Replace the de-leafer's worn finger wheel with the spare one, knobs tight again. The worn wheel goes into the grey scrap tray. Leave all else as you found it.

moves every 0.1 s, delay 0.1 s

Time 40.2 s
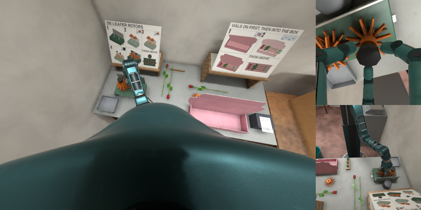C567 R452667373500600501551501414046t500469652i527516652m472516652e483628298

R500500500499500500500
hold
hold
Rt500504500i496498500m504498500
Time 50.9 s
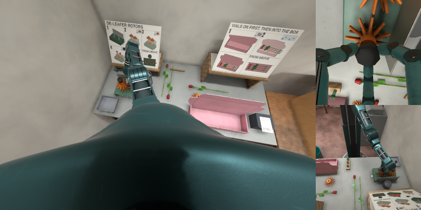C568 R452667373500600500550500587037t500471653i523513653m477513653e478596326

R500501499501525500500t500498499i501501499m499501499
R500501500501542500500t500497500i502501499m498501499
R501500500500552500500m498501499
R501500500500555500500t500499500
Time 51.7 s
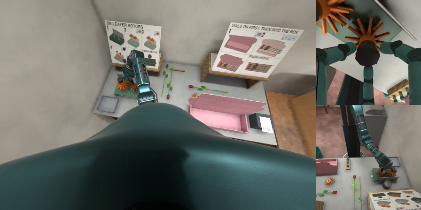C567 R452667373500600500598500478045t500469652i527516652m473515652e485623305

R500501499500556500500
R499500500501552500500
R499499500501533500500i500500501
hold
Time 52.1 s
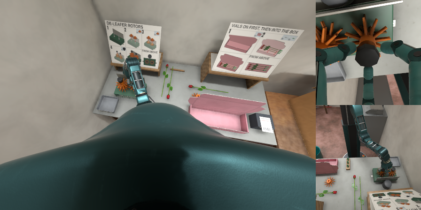C567 R452667373500600500555500416046t500469652i527516652m472516653e483627298

hold
R500501500
Rt500502501i497498500m503498500
R500500500t500504501i495497500m505497500
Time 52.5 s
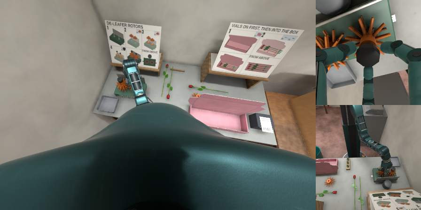C568 R452667373500600500551500414046t500469652i527516653m472516653e483627298

Ri495497500
Rt500506500i495497500m505497500
R500500500500499500500t500502499i498499499m502499499
R500500500500496500500t500507497i491495496m509495496
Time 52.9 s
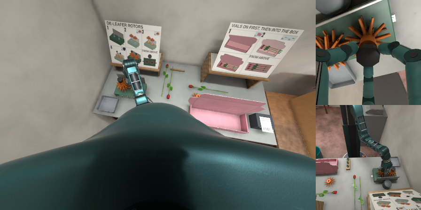C567 R452667373500600500552500414038t500472653i523514653m476514653e483627298

R500500500500491500500t500513494i484491492m516491492
R500500500500476500500t500517493i480488489m520489490
R501499500500459500500i480489490
R501499500499449500500t500515494
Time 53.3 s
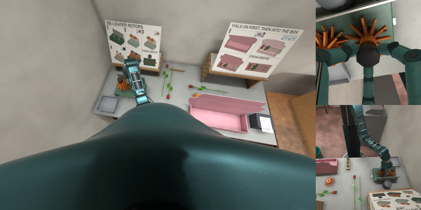C568 R452667373500600500572500430035t500474652i522513652m478513652e485626300

R501499500499445500500
R501499500500444500500
R501499500500444500500
R500499500499444500500
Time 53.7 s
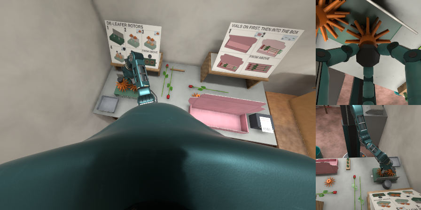C568 R452667373500600501600499504035t500474652i522513652m478513652e485617311

R500499500499445500500
R500499500499448500500
R500499500500451500500
R500499499500465500500
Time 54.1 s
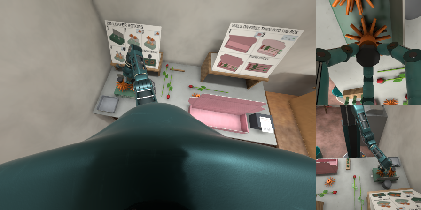C568 R452667373500600500567500574035t500474652i522513652m478513652e480601324

R501499499500484500500
hold
hold
Rt500511496i486492494m513492494
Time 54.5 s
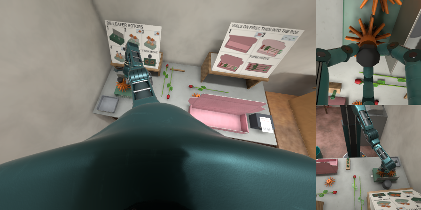C568 R452667373500600500549500587035t500474652i522513652m478513652e479596325

R501499499500501500500t500503499i496498499m504498499
R501499499500504500500t500499500i501500500m499500500
R501499499500509500500t500499500m499501500
R500500500500525500500t500498500i501501500m499501500
R500500500500542500500t500498500i501501500m498501500
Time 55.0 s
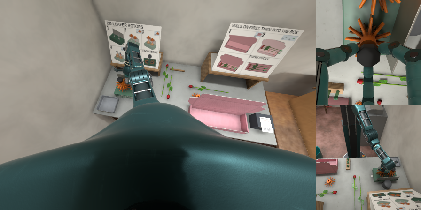C568 R452667373500600500558500582039t500472652i524514653m476514652e480602323

R501501500500552500500t500497500i502501500m497501500
R501501499500555500500i502501500
R500500499500556500500
R500500499500556500500i501501500
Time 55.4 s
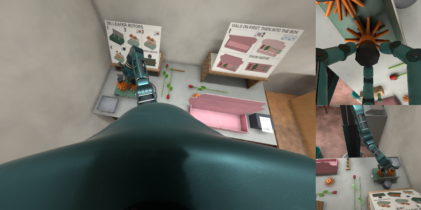C568 R452667373501600500598499519044t500469653i526515653m473515653e485618311

R499500499501556501500
R499500499501555500500
R500500499500556500500
R499500500500552500500
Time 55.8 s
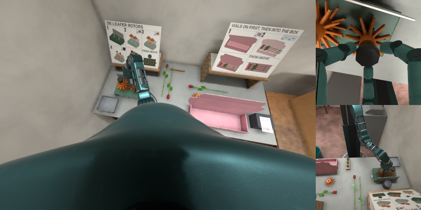C567 R452667373500600500580500441045t500469653i527516653m473516653e484626300

R499500500501533500500i501500500m499500500
hold
hold
hold
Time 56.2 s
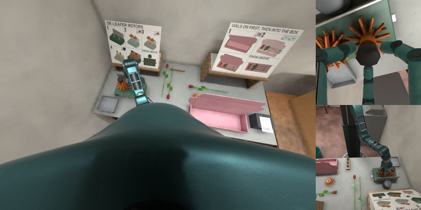C567 R452667373500600500551500414046t500469653i527516653m473516653e483627298

Rt500505500i495497500m505497500
hold
Rt500505500i495497500
R500500500500499500500t500500499i495497500
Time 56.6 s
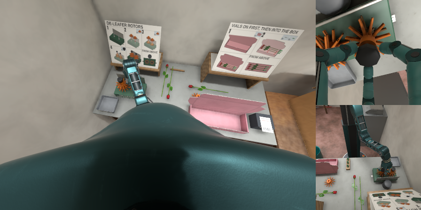C568 R452667373500600500551500414039t500472653i524514653m476514653e483627298

R500500500500496500500t500504499i495497498m505497498
R500500500500491500500t500510497i488493495m512493495
R500500500499476500500t500513496i486492493m515491494
R500500500499459500500m514492494
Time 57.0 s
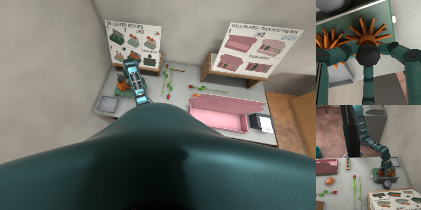C567 R452667373500600500560500420036t500473653i522513653m477513652e484627299

R501500500500449500500i486492493
R501500500500445500500t500512495m514492493
R500500500500444500500t500514494i483490491m516490492
R500500500499444500500t500515494i482489490m518489491
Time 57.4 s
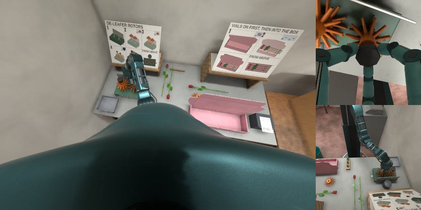C568 R452667373501600500599499483035t500473652i522513653m478513652e485620308

R501500500499444500500t500515494i481489490
R500500500500444500500
R500500500500448500500
R500500500499452500500
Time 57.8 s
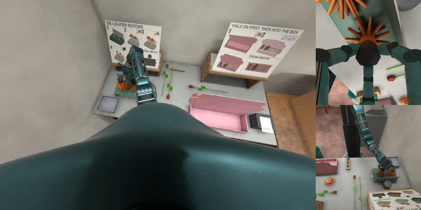C568 R452667373500600501579499561035t500474652i522513652m478513652e482606321

R500500499499465500500
R500500499500484500500
hold
hold
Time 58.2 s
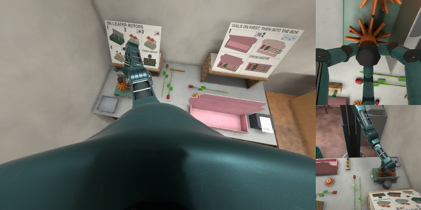C568 R452667373500600500549500587035t500474652i522513652m478513652e479596325

hold
hold
Rt500507497i491495496m509495496
R500500499500501500500t500499500i500500501m500500501
R500500499500503500500i501500500m499500500
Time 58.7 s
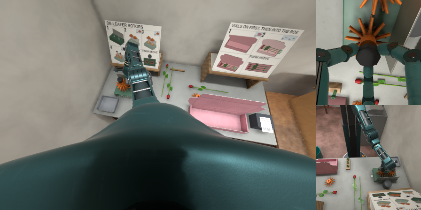C568 R452667373500600500550500587037t500473652i523513653m477513652e478597325

R500500499500508500500t500498500i501501500m499501500
R500501500500525500500t500498500i501501499m498501499
R501500501500542500500t500497500i502501500m497501500
R501500500500551500500i502501500
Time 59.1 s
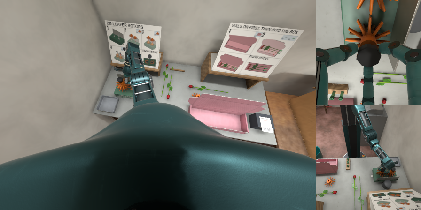C568 R452667373500600500570500571041t500471652i525514653m475514652e482606320

R501500499500554500500i503502500m498501500
R500500499500556501500t500499500i502501500
R500500499501557500500
R499500499501556500500
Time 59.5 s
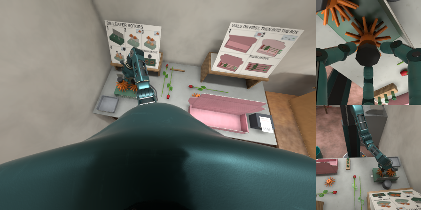C567 R452667373501600500599499488046t500469652i527516653m473516652e485621308

R499500499500556500500
R500500500500556500500
R500500500501552500500
R499500500501532500500
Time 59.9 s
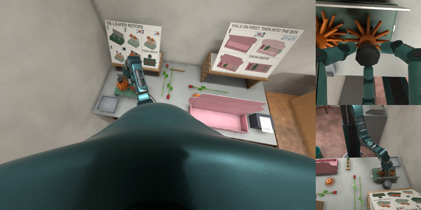C567 R452667373500600499566500425046t500468652i527516653m473516652e483627299

R499500500501511500500
R500500500500502500500
hold
hold
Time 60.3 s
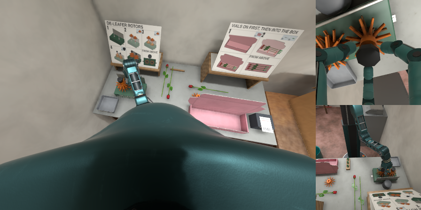C568 R452667373500600500551500414046t500468652i527516653m473516652e483627298

Rt500503500i497498500m502499500
Rt500505500i495497500m504498500
R500500499500499500500
R500500500500498500500t500505500i495497500m504498500
